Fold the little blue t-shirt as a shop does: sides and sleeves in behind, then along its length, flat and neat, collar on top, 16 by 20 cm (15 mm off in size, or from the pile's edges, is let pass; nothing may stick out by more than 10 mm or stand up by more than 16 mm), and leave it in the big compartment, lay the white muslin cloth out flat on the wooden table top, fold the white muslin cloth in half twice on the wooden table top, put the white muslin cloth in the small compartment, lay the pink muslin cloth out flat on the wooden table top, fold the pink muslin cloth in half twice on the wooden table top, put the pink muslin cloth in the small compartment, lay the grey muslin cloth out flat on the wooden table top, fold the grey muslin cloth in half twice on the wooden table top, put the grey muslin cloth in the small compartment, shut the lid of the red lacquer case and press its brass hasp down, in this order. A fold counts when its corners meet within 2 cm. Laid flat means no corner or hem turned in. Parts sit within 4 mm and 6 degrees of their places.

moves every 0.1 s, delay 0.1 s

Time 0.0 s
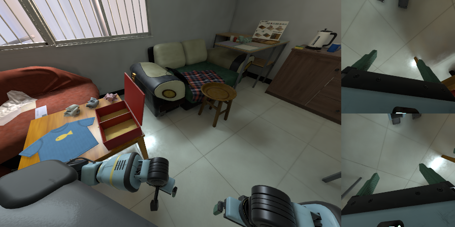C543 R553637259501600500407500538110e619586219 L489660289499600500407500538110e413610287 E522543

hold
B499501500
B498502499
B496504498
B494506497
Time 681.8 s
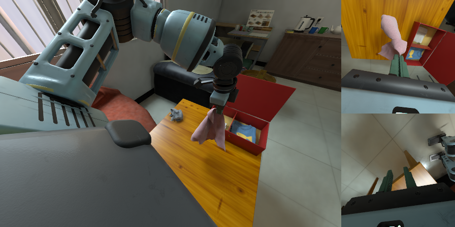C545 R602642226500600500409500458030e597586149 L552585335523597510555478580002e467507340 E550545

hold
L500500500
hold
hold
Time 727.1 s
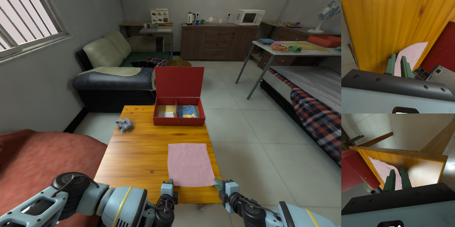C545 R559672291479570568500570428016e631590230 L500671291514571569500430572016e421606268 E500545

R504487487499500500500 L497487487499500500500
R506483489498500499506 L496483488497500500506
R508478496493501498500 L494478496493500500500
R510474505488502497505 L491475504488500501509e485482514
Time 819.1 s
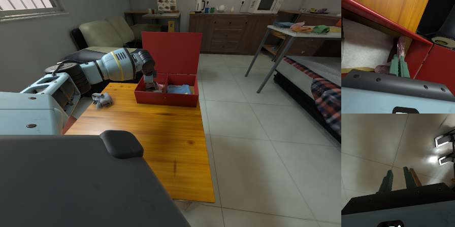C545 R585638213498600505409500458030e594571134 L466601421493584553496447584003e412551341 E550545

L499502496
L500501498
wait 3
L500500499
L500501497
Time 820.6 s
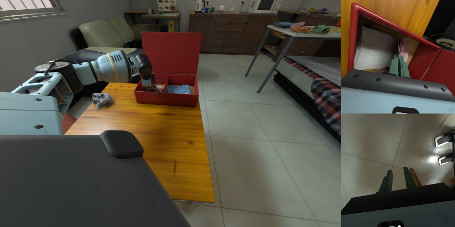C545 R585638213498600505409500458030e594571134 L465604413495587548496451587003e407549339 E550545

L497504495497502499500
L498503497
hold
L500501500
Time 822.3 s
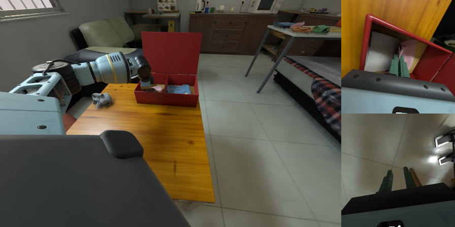C545 R585638213498600505409500458030e594571134 L464608410497590543497457590004e406550339 E550545

L500500500500500500503
hold
hold
hold
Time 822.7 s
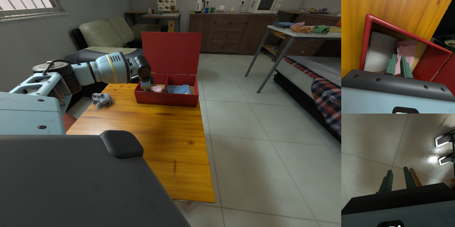C545 R585638213498600505409500458030e594571134 L464608410497590543497457590014e406550339 E550545

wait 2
L500498499
L500496498
L500493497
L500492496
L501490495
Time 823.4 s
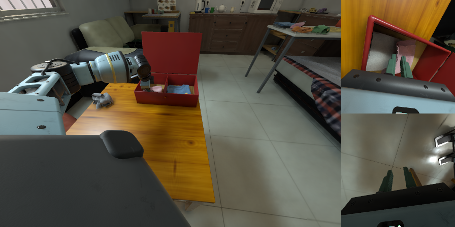C545 R585638213498600505409500458030e594571134 L464606409497590543497457590014e405549338 E550545

L501489495
L500489495
L500490496499500500500
L501489496
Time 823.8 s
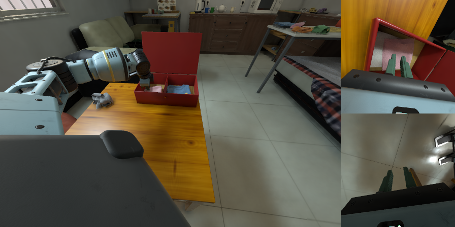C545 R585638213498600505409500458030e594571134 L464601407497590542497457590014e404547338 E550545

L501489495
L501489495499501500500
L501489496499501500503
L501489498499501500500
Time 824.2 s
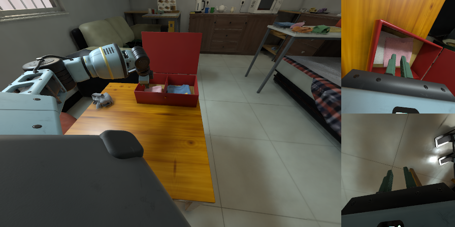C545 R585638213498600505409500458030e594571134 L464596405497591541497459591014e403546338 E550545

L500489500498502500506
L500489502497502500500
L501489503497502501505
L501490505497502501500
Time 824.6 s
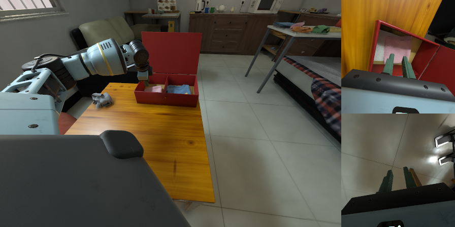C545 R585638213498600505409500458030e594571134 L465591405498592538500462592027e405546338 E550545

L500491506497501501503
L500493505498501501500
L501495504
L500497502499501500500
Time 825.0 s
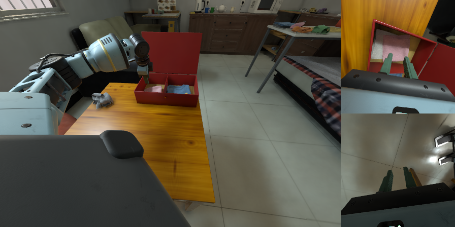C545 R585638213498600505409500458030e594571134 L465588407498594535502465594030e407547340 E550545

hold
hold
hold
L495498498501500501500
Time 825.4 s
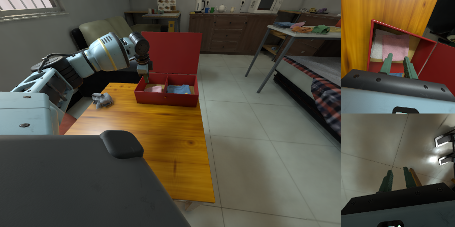C545 R585638213498600505409500458030e594571134 L465587408498594534503466594030e408547340 E550545

L490496494501500502500
L483493490500501503500
L478491487500502503500
L475491485501502504500
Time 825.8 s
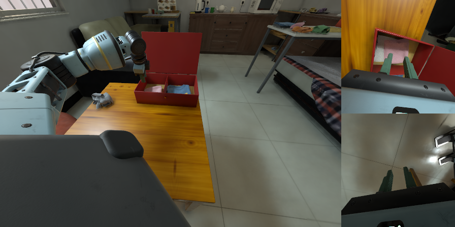C545 R585638213498600505409500458030e594571134 L458584404495593535506465594030e401543337 E550545

L473493484500501505500
L473497485499501505500
L473499485498501506500
L473500485497500507500
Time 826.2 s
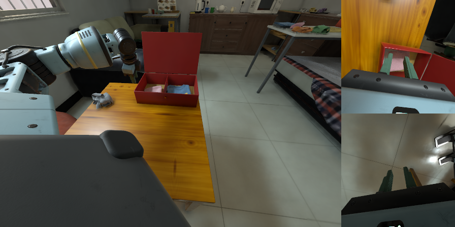C545 R585638213498600505409500458030e594571134 L446582397488593535510466594030e392537330 E550545

L473502485495499508500e488496491
L472504485494499509500
L472505486495499509500
L472507485495499509500
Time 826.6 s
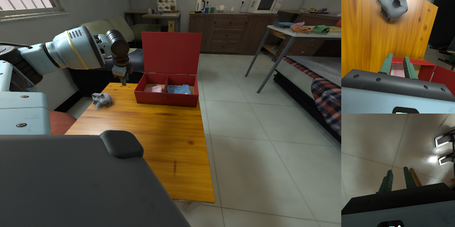C545 R585638213498600505409500458030e594571134 L434584391476593528513474596030e387535326 E550545

L473508486495499509500
L474510487495499508500
L475511488495499508500
L481509490496499506500
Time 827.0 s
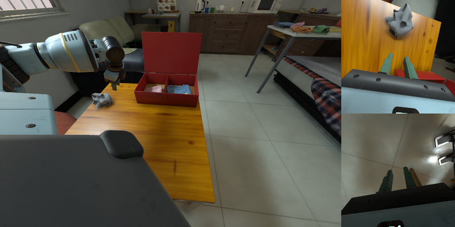C545 R585638213498600505409500458030e594571134 L422588385464591521514483598030e384532323 E550545

L487507493497499504500
L493503497
L498501499
hold
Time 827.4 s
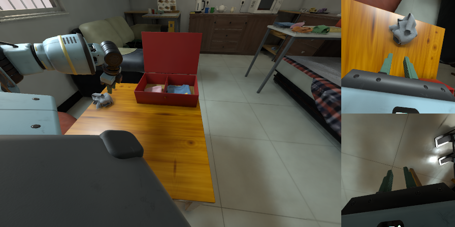C545 R585638213498600505409500458030e594571134 L419590383461590518514486598030e383531322 E550545

hold
L500500504501499502500
L499500508502497505500
L498501513502494508500
L496503516503492510497
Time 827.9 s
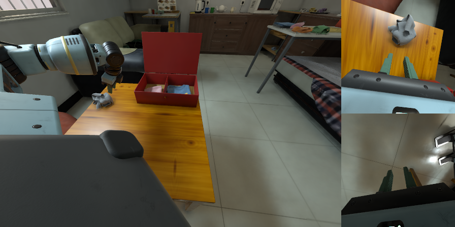C545 R585638213498600505409500458030e594571134 L418590385455588519511485598030e387533325 E550545

L494505517504491512500
L492505517505491513500
L491506516505490513500
L490508515504490513500
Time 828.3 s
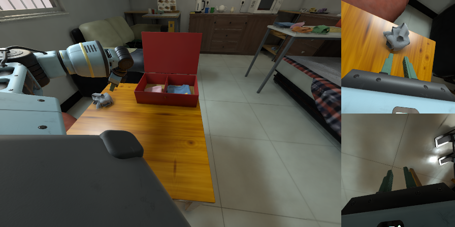C545 R585638213498600505409500458030e594571134 L415592392438577516501481598027e395541332 E550545

L489509513504491513500
L487510511504491512497
L486510508504491513500
L486511507504491513500
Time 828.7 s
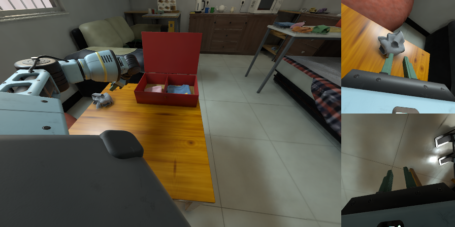C545 R585638213498600505409500458030e594571134 L410596398423563509490474596024e402548337 E550545

L486511505504492511500
L485512503503494508500
L483514502502497505500
L482515502
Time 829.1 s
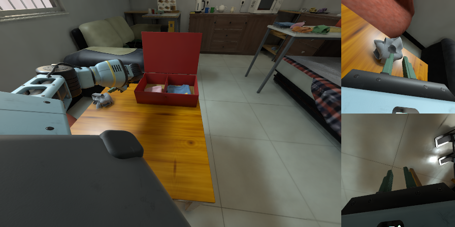C545 R585638213498600505409500458030e594571134 L404601400414551503484468593024e406553339 E550545

L485512501
L490509500
L495504500
L498501501
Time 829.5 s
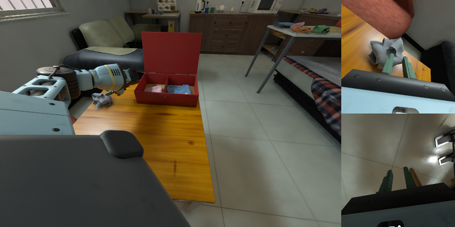C545 R585638213498600505409500458030e594571134 L398606400413550503484467593024e405553338 E550545

hold
hold
L499500499
L497501499
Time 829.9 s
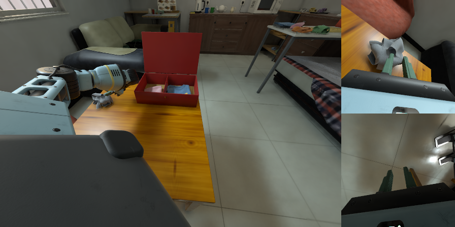C545 R585638213498600505409500459030e594571134 L398606400413550503485467593024e405553338 E550545

L495501499
L494501498
L493501498
L493502499
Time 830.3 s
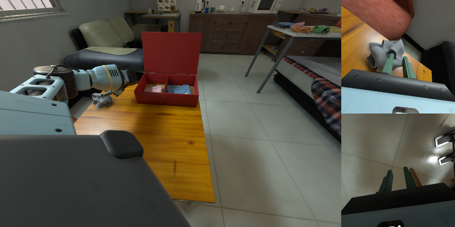C545 R585638213498600505409500458030e594571134 L395606399413550503485467593024e403552337 E550545

L492503499
L492502500
L492502501
L493503501
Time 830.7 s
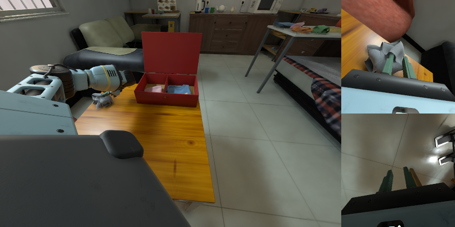C545 R585638213498600505409500458030e594571134 L391607399413550503485467593024e402551337 E550545

L493503500
L493502500
L495502501
L497502501
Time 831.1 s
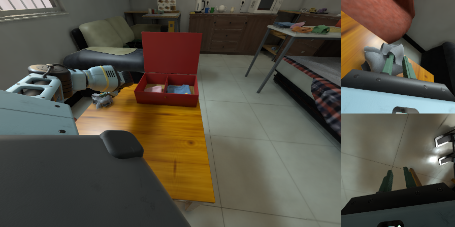C545 R585638213498600505409500458030e594571134 L389608400413550503484467593024e401551336 E550545

L498501500
hold
hold
hold
L499499501500500500497
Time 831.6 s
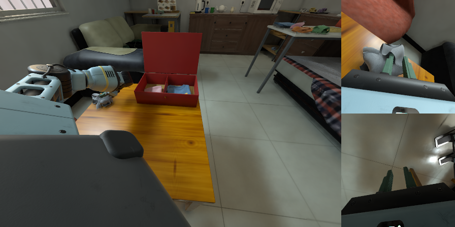C545 R585638213498600505409500458030e594571134 L388609400413550503485467593024e401551336 E550545

L497499502500500500494
L496499502
L496499502
hold
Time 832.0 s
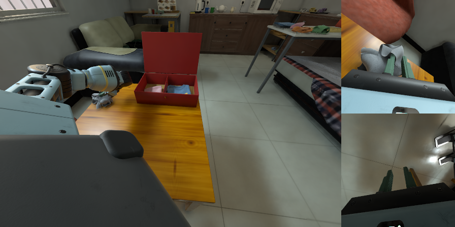C545 R585638213498600505409500458030e594571134 L387608400413550503485467593018e401551336 E550545

hold
hold
L500500500500500500494
hold
hold
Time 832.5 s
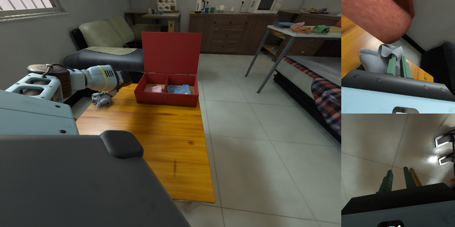C545 R585638213498600505409500458030e594571134 L386608401413550503485467593012e401551336 E550545

hold
L500500500500500500496
hold
L500500500500500500497
hold
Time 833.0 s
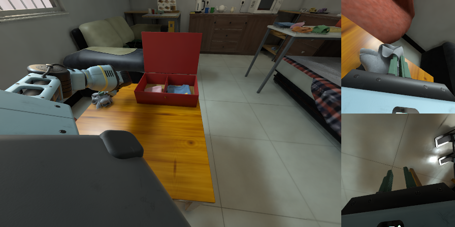C545 R585638213498600505409500458030e594571134 L386608401413550503485467593002e401551336 E550545

L500500500500500500506
hold
hold
hold
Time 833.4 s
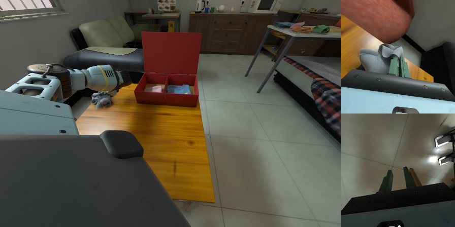C545 R585638213498600505409500458030e594571134 L386608401413550503485467593006e401551336 E550545

L500500500500500500495
hold
hold
hold
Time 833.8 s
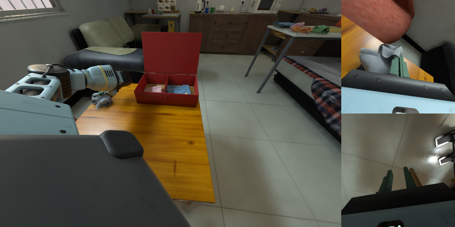C545 R585638213498600505409500458030e594571134 L386608401413550503485467593002e401551336 E550545

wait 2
L501497500498501498500
L503494500496502496500
L505489499494503494500
L506486498491505493500
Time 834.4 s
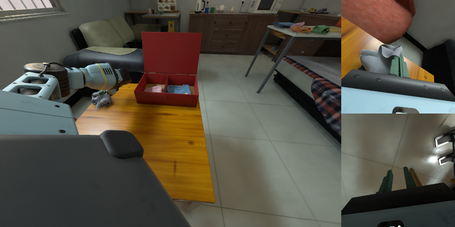C545 R585638213498600505409500458030e594571134 L388606400416555503486473595002e400548335 E550545

L506483497490506492500
L507481497490506491500
L508479497492505490500
L508478496494504490500
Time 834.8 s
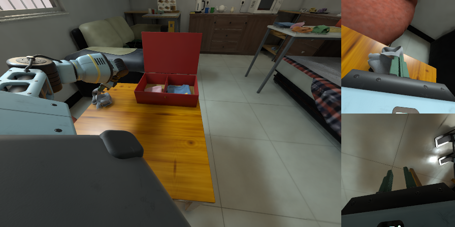C545 R585638213498600505409500458030e594571134 L391597399425566501492488599002e396543333 E550545

L507476495499502489500
L508475494504500488500
L508474492506499487500e483485486
L508473491506499486500
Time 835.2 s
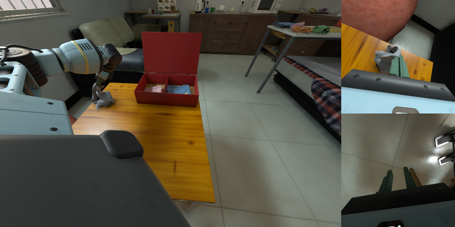C545 R585638213498600505409500458030e594571134 L395586397438578505491486599002e389535328 E550545

L508472491505499487500
L508473491505499489500
L506479493504500491500
L504485495503500493500
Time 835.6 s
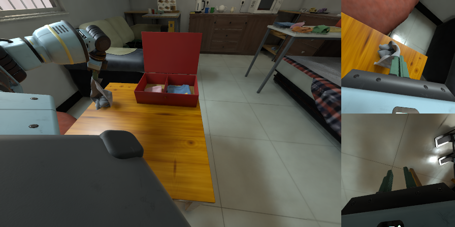C545 R585638213498600505409500458030e594571134 L398575393452587511488481597002e383530321 E550545

L502493497
L501498499
hold
hold
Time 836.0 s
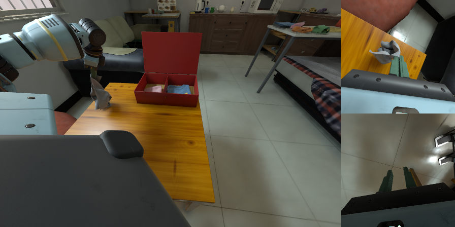C545 R585638213498600505409500458030e594571134 L398573392455588512487480597002e382530320 E550545

hold
hold
hold
hold
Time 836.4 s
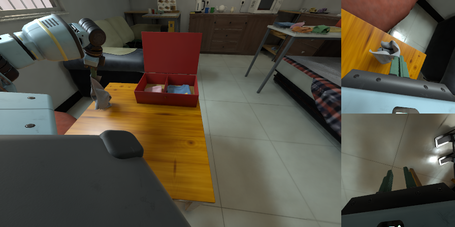C545 R585638213498600505409500458030e594571134 L398573392455588512487480597002e382530320 E550545

hold
R500499500 L500499500
R500495500e497499499 L500495500e500492500
R500488500e494496499 L499489500e500482499
R500483500e493490499 L499484499e499475498
R500480500e493485499 L500480499500500499500e499473499
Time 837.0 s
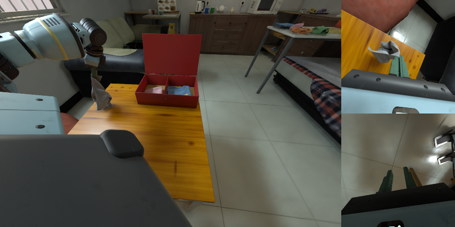C545 R586638214498600505409500458030e594573135 L399574393455588512487480597002e383528321 E550545

R501476500500499499500e493482499 L500475500e499472499
R500472501e494481498 L500472500e500472500
R500474501e494481499 L500475500e500475500
R501477500e494481499 L500478500e499477500
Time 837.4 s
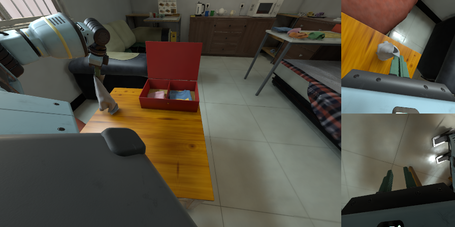C545 R589638217498600506409501458030e594577137 L403574396455589512487480597002e386528324 E550545

R500479500e494481499 L501479501e499478500
R500478500e495481499 L501478500e500478500
R500480500e495482499 L500479500e499479500
R500480500e496481499 L500480500e499480500
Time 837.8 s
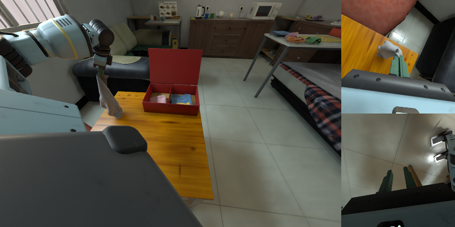C545 R592640219498600505409501458030e595579139 L405575398455589512487480597002e389529326 E550545

R500480500e496481499 L500480500e500481500
R500480500e496482499 L500479500e500481500
R500478500e496483499 L500478501e500481500
R500479500e496483499 L500479501e500482500
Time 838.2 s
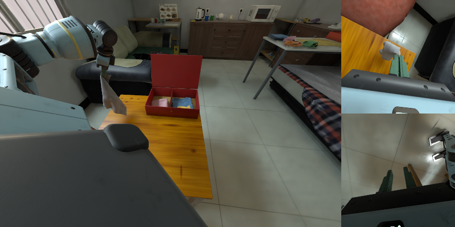C545 R595640221499600505409501458030e595581141 L408576400455589512487480597002e391530328 E550545

R500480500e496483499 L500480500e500482500
R500480500e497483499 L501480500e500481500
R500481500e497484500 L501481500e500482500
R500481500500500501500e496485500 L500481500e500483500
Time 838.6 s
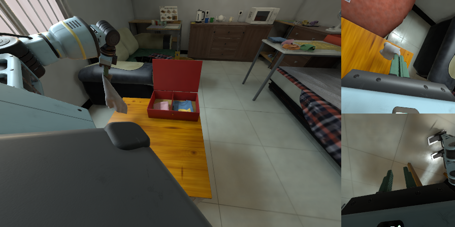C545 R596641222498600505409501458030e596583143 L410576402455589512487480597002e393531330 E550545

R499482500e496485500 L500482500e500482500
R499487500e496486500 L500486500e500482500
R500492500e496492500 L500492500500500501500e500487500
Re497499500 Le501493500
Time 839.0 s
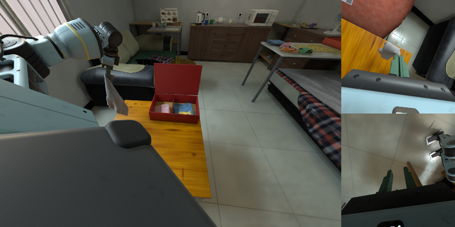C545 R598643224498600505409500458030e596585144 L411578403455588512487480597002e395532332 E550545

hold
R500499500
R500499500
hold
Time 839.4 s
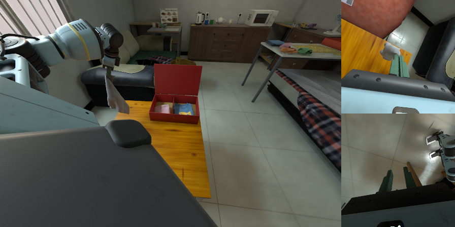C545 R598643224498600505409500458030e595586144 L412578403455588512487480597002e395532332 E550545

hold
L505499496500500498500
L511498490501499495500
L519497483502499493500
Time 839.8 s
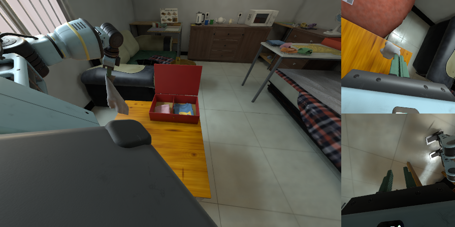C545 R598643224498600505409500458030e595586144 L414578401457590513486480597002e394530330 E550545

L525497478503499491500
L529498475503498489500
L530498474502498488500
L531498474502499488500
